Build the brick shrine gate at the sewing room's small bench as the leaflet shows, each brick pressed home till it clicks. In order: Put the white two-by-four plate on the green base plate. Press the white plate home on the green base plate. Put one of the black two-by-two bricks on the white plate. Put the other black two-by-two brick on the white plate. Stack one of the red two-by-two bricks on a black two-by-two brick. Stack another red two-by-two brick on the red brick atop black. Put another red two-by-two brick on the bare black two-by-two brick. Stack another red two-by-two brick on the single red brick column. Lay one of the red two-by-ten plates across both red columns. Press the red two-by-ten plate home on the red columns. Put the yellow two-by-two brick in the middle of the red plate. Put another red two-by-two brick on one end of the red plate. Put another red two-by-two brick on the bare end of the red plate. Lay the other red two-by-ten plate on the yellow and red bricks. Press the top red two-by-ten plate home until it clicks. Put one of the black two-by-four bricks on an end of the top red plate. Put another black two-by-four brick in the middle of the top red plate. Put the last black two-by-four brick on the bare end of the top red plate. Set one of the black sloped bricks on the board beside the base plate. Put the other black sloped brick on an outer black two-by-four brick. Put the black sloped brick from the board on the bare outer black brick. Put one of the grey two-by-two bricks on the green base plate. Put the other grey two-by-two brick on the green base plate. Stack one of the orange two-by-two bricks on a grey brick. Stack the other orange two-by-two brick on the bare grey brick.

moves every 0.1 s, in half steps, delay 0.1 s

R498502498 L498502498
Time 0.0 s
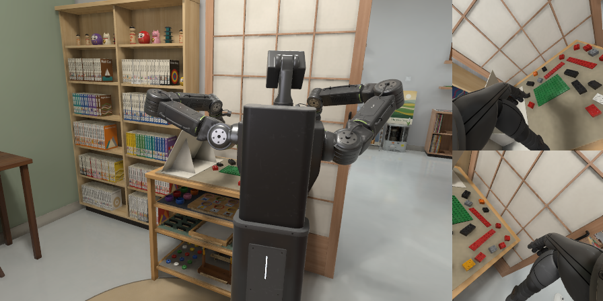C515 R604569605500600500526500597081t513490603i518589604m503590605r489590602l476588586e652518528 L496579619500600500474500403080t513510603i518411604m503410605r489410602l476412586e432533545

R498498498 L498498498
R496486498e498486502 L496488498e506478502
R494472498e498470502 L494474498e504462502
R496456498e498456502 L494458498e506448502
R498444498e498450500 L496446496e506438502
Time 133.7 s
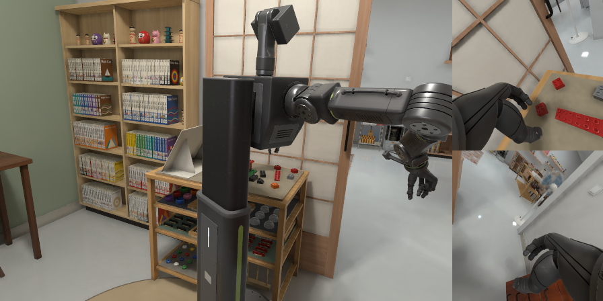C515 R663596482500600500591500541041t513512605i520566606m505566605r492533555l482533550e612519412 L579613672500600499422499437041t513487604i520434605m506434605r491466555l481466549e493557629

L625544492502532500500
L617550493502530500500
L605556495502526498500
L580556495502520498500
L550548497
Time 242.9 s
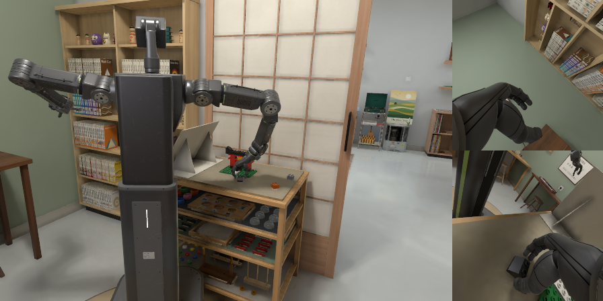C515 R523638631500600500401500510041t512513604i520566605m505566605r492533555l482533550e551535590 L268560661452571552548571448041t513488604i520434605m505434605r492467555l482467550e296508561

hold
hold
Rt500505500i500495500m500495500
hold
Rt500505500m500495500
Rt500504500i500496500m500495500
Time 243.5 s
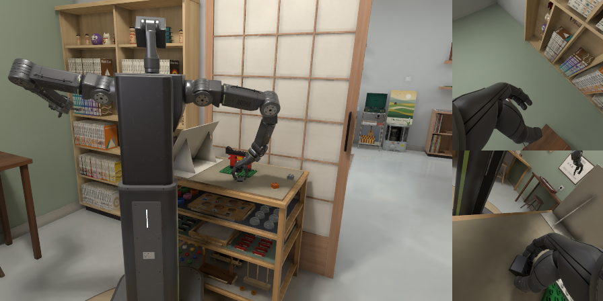C515 R523639631500600500401500510032t512516604i520561605m505561605r492533555l482533550e551535590 L268560661452571552548571448041t513488604i520434605m505434605r492467555l482467550e296508561

Rt500504500i500496500m500495500
Rt500499500m501500500
Rt501507499i500499500m500497499
Rt501516496i499495499m500493497r500500498l500500498
Rt502524493i499491498m500489496l501500498
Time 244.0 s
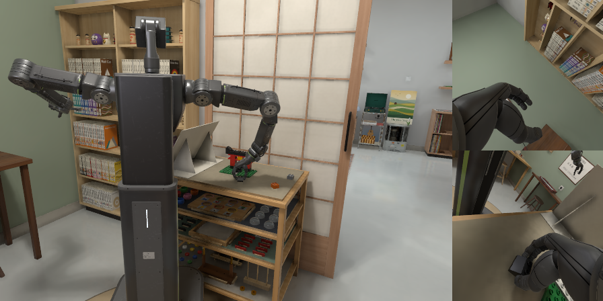C515 R523639631500600500401500510028t513518604i520559605m505559605r492533555l482533550e551535590 L268560661452571552548571448041t513488604i520434605m505434605r492467555l482467550e296508561

Rt502521494r500500497l501500498
R500496498t502522494i499489497m499488496l501500498
R500484498r500500498
R502464498r500500498l500500498
R500440498
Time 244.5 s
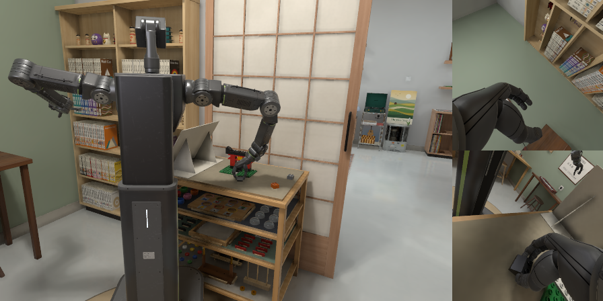C515 R523637631500600500401500510026t513520604i520559605m505558605r492533551l483533547e551533589 L268560661452571552548571448041t513488604i520434605m505434605r492467555l482467550e296508561

R500430498t502522493r500500498l500500498
R500438500
R500458498
R500478498r500501498l500501499
hold
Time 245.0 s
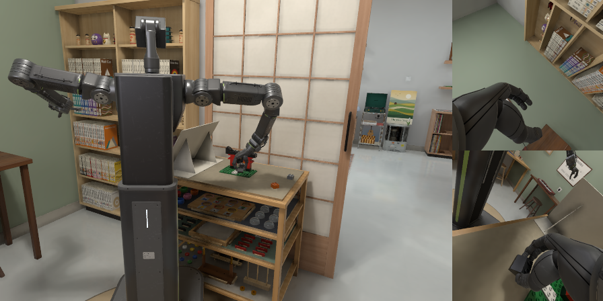C515 R523624630500600500401500510026t513520604i520559605m505558605r492533549l482533544e552525584 L268560660452571552548571448041t513488604i520434605m505434605r492467555l482467550e296508561

hold
hold
hold
R498502502
R492500507500498500500
R481498515500496500500
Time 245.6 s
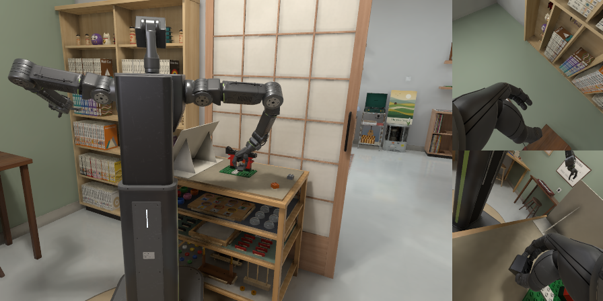C515 R523624631500600500400500510026t513520604i520559605m505558605r492534548l482534544e552525584 L268560661452571552548571448041t513488604i520434605m505434605r492467555l482467550e296508561

R468494524500496500500
R458490533500494500500
R447486541500494500500
R437484546
R429480552
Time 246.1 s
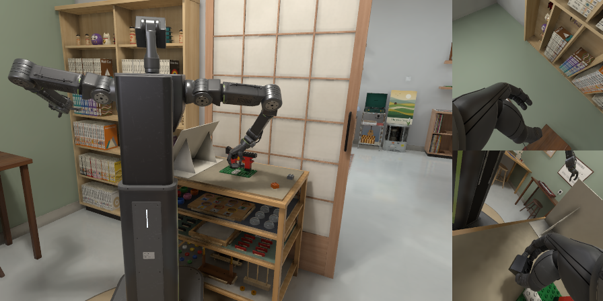C515 R513621638500600500400500506026t513520604i520559605m505558605r492534548l482534544e552529588 L268560661452571552548571448041t513488604i520434605m505434605r492467555l482467550e296508561

R422474555e492528526
R422468557502504502500e493544516 Le500498494
R428464556502510502500e492552505
R438462556500518500500e488562501
R450456559502528500500e486564495
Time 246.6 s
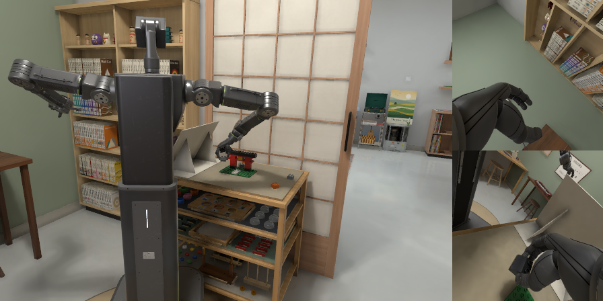C515 R497614651500600499400500510026t513520604i520559605m505558605r492534548l482534544e550539592 L268560661452571552548571448041t513488604i520434605m505434605r492467555l482467550e296509560

R470452558502536500500e487560487
R493450554502546502500e485558477
R517450547502554500500e484558465
R542450539502564500500e483556455
R566452530502570500500e483550445
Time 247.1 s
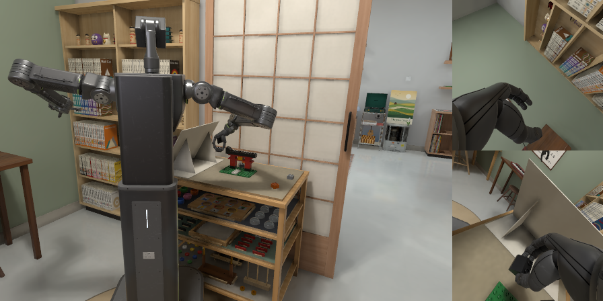C515 R495603662500600500410500543026t513520604i520559605m505558605r492534548l482534544e546553586 L268560661452571552548571448041t513488604i520434605m505434605r492467555l482467550e296509560

R587456520502576500500e482544441
R604460509502578500500e482538437
R615462495500580500500e482530437
R621464484500578498500e484522437
R618466473500574498500e486514441
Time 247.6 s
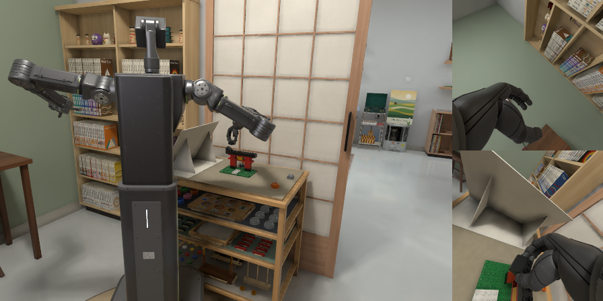C515 R517594664499600500449500586026t513520604i520559605m505558605r492534548l482534544e542562572 L268560661452571552548571448041t513488604i520434605m505434605r492467555l482467550e296509560

R610470467500566498500e487508447
R596474464500558498500e489502455
R580478467500546498500t501522493r500501499l500501499e492498463
R560482474500534498500e496496474
R537488482500522500500e499496486
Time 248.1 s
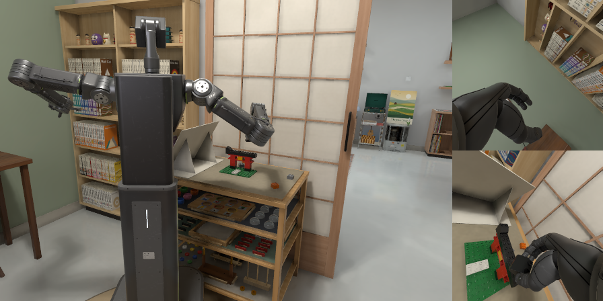C515 R538589657500600500488500599026t513520604i520559605m505558605r492535547l482535543e539564562 L268560660452571552548571448041t513488604i520434605m505434605r492467555l482467550e296509560

R519494491
R506500496r499501500
hold
R500502500500500498500
hold
hold
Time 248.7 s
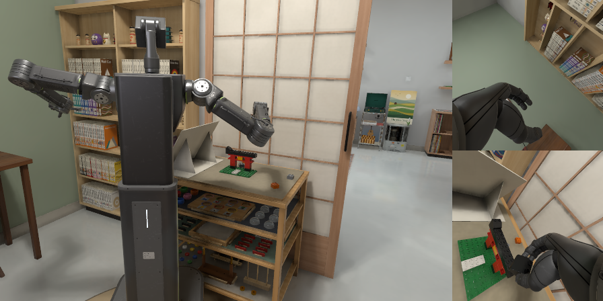C515 R540588656500600500493500600026t512520604i520559605m505559605r491536547l482535543e539564561 L268560661452571552548571448041t513488604i520434605m505434605r492467555l482467550e296509560

R500502500500504500500
R502504504500508500500e510484501
R505510508500518500500e514476501
R509518515500526500500e514480505
R511528519502536500500e507494510
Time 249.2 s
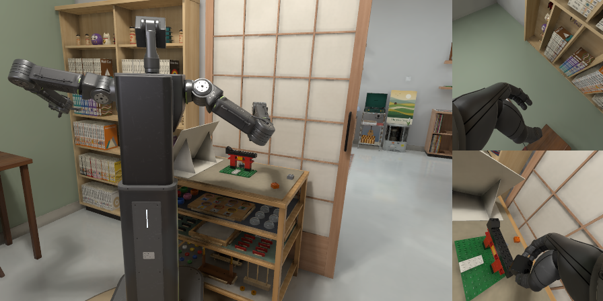C515 R541588657500600500500500600026t512520604i520559605m505559605r491536547l482535543e540561561 L268560661452571552548571448041t513488604i520434605m505434605r492467555l482467550e296509560

R513534523502540500500
R512542525502544500500
R512550525502544500500
R513562523500542500500
R511570519500536500500
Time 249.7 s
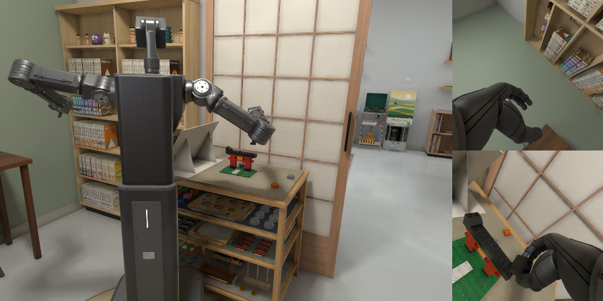C515 R543597662500600500531500595026t512520604i520559605m505559605r491536547l482535543e540564566 L268560661452571552548571448041t513488604i520434605m505434605r492467555l482467550e296509560

R507564512500526500500
R504550506
R502530502502506500500
R500514500
hold
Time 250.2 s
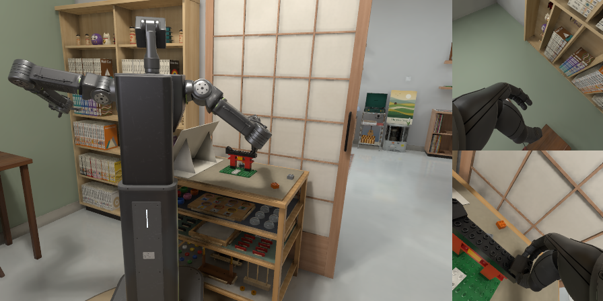C515 R545608665500600500545500589026t512520604i520559605m505559605r491536547l482535543e537569568 L268560661452571552548571448041t513488604i520434605m505434605r492467555l482467550e296509560

hold
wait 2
R502504498500498500500
R502506498
R504510498
R502510500
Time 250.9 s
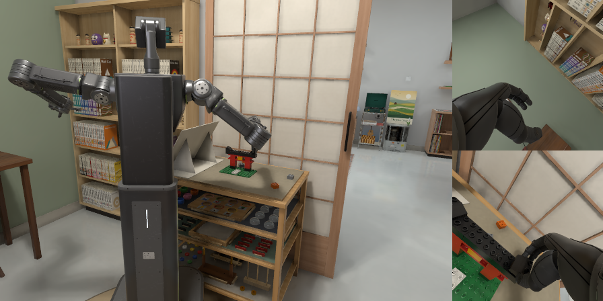C515 R545608665500600501544500590026t512520604i520559605m505559605r491536547l482535543e537569568 L268560661452571552548571448041t513488604i520434605m505434605r492467555l482467550e296509560

R502510500
R504508498
hold
R504506500
R502506502
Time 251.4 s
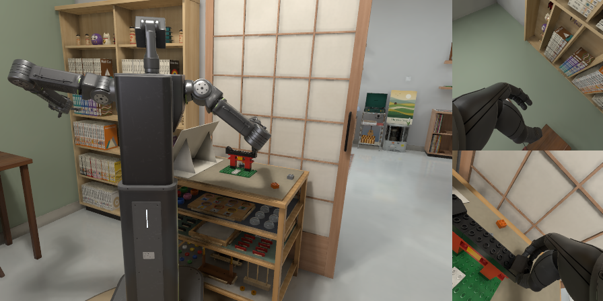C515 R545609665500600501544499590026t512520604i520558605m505558605r491536547l482535543e537569568 L268560660452571552548571448041t513488604i520434605m505434605r492467555l482467550e296509560

R500506502
R496506500
R498506496
R500508494
R502512496
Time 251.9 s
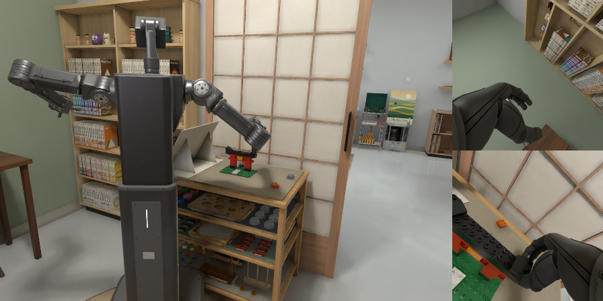C515 R545610665500600501544499590026t512520604i520558605m505558605r491536547l482535543e537569568 L268560660452571552548571448041t513488604i520434605m505434605r492467555l482467550e296509560

R502516498
R502520498
R502524500
hold
hold
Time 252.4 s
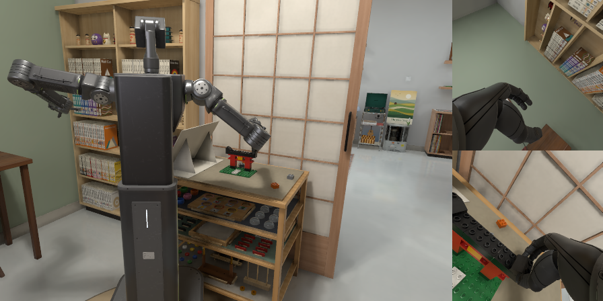C515 R545611665500600501544499590026t512519604i520558605m505558605r491536547l482535543e536570568 L268560660452571552548571448041t513488604i520434605m505434605r492467555l482467550e296509560

R502510498
R502502498
hold
R500502498
hold
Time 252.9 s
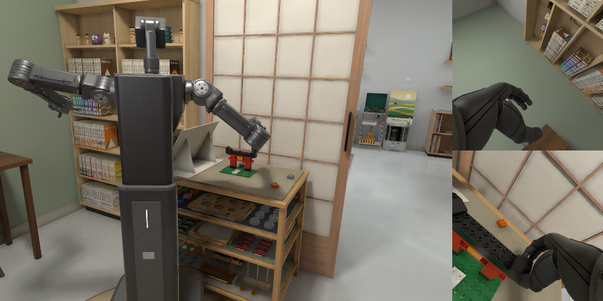C515 R545610665500600501544499590026t512520604i520558605m505558605r491536547l482535543e537569568 L268560661452571552548571448041t513488604i520434605m505434605r492467555l482467550e296509560

hold
Rt502517496i499492498m500492498
Rt501506499i500497499m500497499
Rt500499500i500501500m500501500
Rt500499500i500501500
Rt500498500i500502500m500501500
Rt500498500i500502500m500502500
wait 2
R502500500t500497500i500502500m500503500r500498502l500500501
R502488500t500496500i500504500m500504500r500498505l500498504
R504472498r500499505l500499503
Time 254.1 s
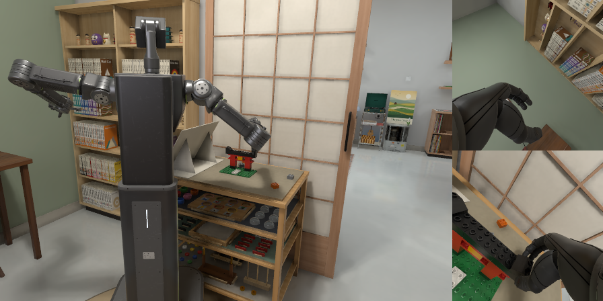C515 R545610665500600501544500590036t512515604i520563605m505563606r491534548l481535543e537569568 L268560661452571552548571448041t513488604i520434605m505434605r492467555l482467550e296509560

R517450491r500500503l501498503
R535436482500502500500r500500502l501499503
R568452468500504500500t501500500
R597480456500506500500r500500502
R615512449500506500500l500500501
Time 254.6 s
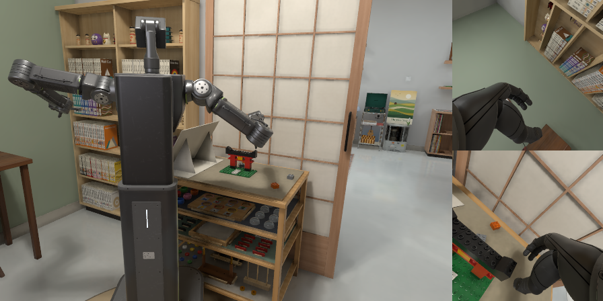C515 R553600661500600501545500589041t512512604i520566605m505566606r491534553l482533548e539565565 L268560661452571552548571448041t513488604i520434605m505434605r492467555l482467550e296509560

R622532448500506498500r500500502l500500501e502486474
R620548448498506498500l500500501
R616558447498506498500
R609570451498506498500
R603578452500506498500
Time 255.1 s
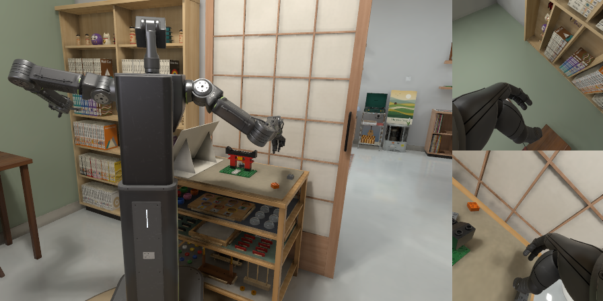C515 R578608651499600500549500587041t513512604i520566605m505566606r491534555l482532550e539564562 L268560660452571552548571448041t513488604i520434605m505434605r492467555l482467550e296509560

R591586460500506498500
R574588467
R550576477
R527558488
R510534495
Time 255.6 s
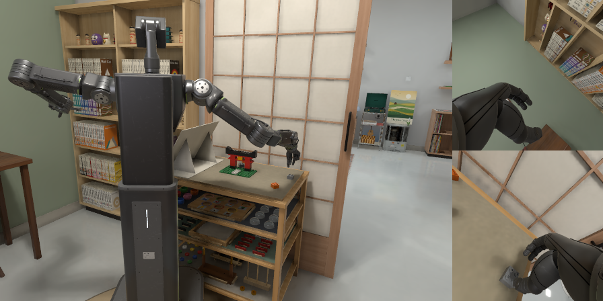C515 R595625643499600500551500586041t513512604i520566605m505566606r491534555l482532550e539566567 L269560661452571552548571448041t513488604i520434605m505434605r492467555l482467550e296509560

hold
hold
hold
R500512500
R500524498
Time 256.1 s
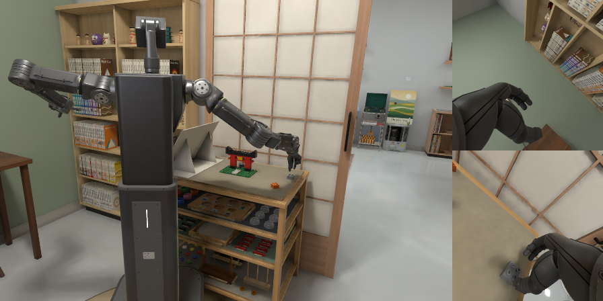C515 R595628643500600500551500586041t513512604i520566605m505566606r491534555l482532550e538567568 L268560660452571552548571448041t513488604i520434605m505434605r492467555l482467550e296509560

R500542498
R500552498
R498552498
R500540500
R500524500
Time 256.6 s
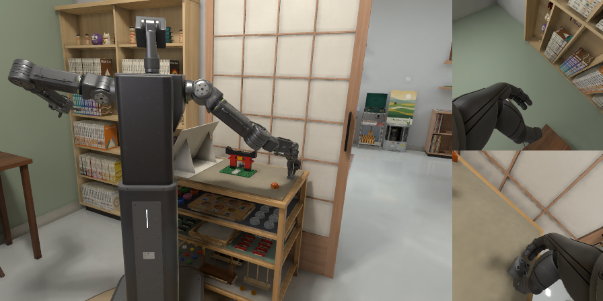C515 R595637643500600500551500586041t513512604i520566605m505566606r491534555l482532550e537570571 L269560661452571552548571448041t513488604i520434605m505434605r492467555l482467550e296509560

hold
hold
Rt500503500i500498500m501497499
Rt500505500i500495500m501494499
Rt500505500m500495500
Rt500504500i500496500m500496500
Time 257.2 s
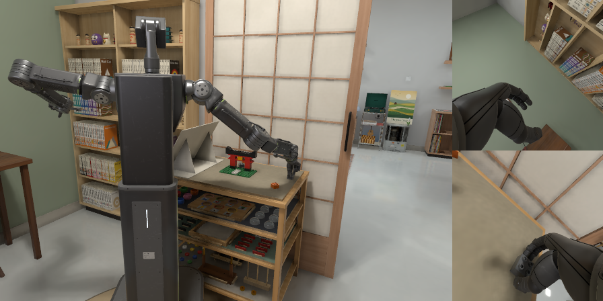C515 R595638643500600500551500586034t513516604i520563605m506562605r491534555l482532550e536571573 L268560661452571552548571448041t513488604i520434605m505434605r492467555l482467550e296509560

Rt500504500i500496500m500496500
Ri500496500m500495500
Rt499500500i500501500m499500500
Rt500508499i499498500m500497499r500500499
Rt501517495i499493498m500493497r500500497l501501498
Rt502523493i499489497m500490496
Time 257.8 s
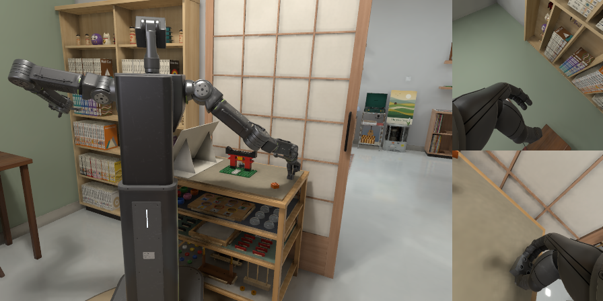C515 R595638643500600500551500586027t513519604i520559605m505559605r491534554l482533549e536571573 L268560661452571552548571448041t513488604i520434605m505434605r492467555l482467550e296509560

R502500498t502521494m499489496l501500498
R502490498t502521494i499489497m499488496r500500498l500500498
R500474500r500500498
R492448499r500500498l500500498
R482424501
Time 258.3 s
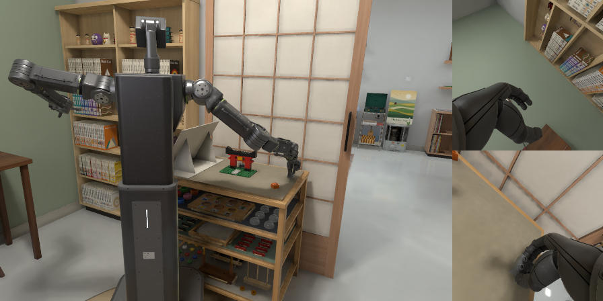C515 R595634643500600500551500586026t513519604i520559605m505558605r491534551l482533546e537570570 L269560661452571552548571448041t513488604i520434605m505434605r492467555l482467550e296509560

R460410501t502522493r500500498l501501498
R438404504500498500500
R420408505500496502500
R407414506r500501498l500501499
R397424505500496502500
